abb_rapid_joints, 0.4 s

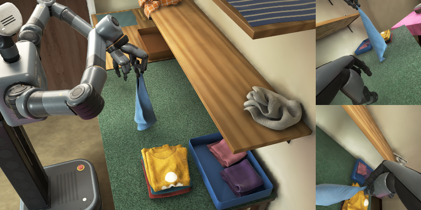R joints 97 64 -67 122 74 -113 82, 527 -148 356, -8 -32 -94, 95 -30 2, 0, tips 14 43 124, 24 53 126, 6 45 64, -14 43 57. L joints 73 93 -82 130 112 -25 -20, 496 149 137, 3 -23 -97, -51 83 -21, 27, tips 17 -17 124, 26 -76 125, 6 -44 75, -13 -40 66. Torso joints 573. Base. Camera 340 -1093 1070, 20 71 -68, 96 -28 -2
T_ROB_R: MoveAbsJ [97.1,64.1,-67.5,121.7,74.0,-112.8,82.1], vmax, fine, tool0;
T_ROB_R: g_MoveTo 0.0;
T_ROB_R: Set_thumb [13.9,42.6,124.2];
T_ROB_R: Set_index [24.0,53.5,125.7];
T_ROB_R: Set_middle [5.6,45.1,63.7];
T_ROB_R: Set_ring [-13.6,43.1,56.6];
T_ROB_L: MoveAbsJ [73.1,92.8,-82.2,130.0,112.4,-24.9,-19.5], vmax, fine, tool0;
T_ROB_L: g_MoveTo 26.7;
T_ROB_L: Set_thumb [17.0,-16.7,124.0];
T_ROB_L: Set_index [26.2,-75.9,125.2];
T_ROB_L: Set_middle [5.6,-43.8,74.7];
T_ROB_L: Set_ring [-13.1,-40.0,66.4];
Set_torso [573.0];
Set_base [0.0,0.0,0.0];

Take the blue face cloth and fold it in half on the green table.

T_ROB_R: MoveAbsJ [109.8,59.6,-82.8,116.4,78.5,-115.2,87.0], vmax, fine, tool0;
T_ROB_R: Set_thumb [18.5,61.0,117.5];
T_ROB_R: Set_index [22.1,34.2,117.5];
T_ROB_R: Set_ring [-13.5,43.2,56.6];
T_ROB_L: MoveAbsJ [73.1,92.9,-82.2,130.1,112.4,-24.9,-19.6], vmax, fine, tool0;
T_ROB_L: g_MoveTo 26.8;
T_ROB_L: Set_thumb [16.9,-16.8,124.0];
T_ROB_L: Set_index [26.0,-75.9,125.2];
T_ROB_L: Set_middle [5.6,-43.8,74.1];
T_ROB_L: Set_ring [-13.4,-39.5,66.5];
Set_base [0.2,0.0,0.0];
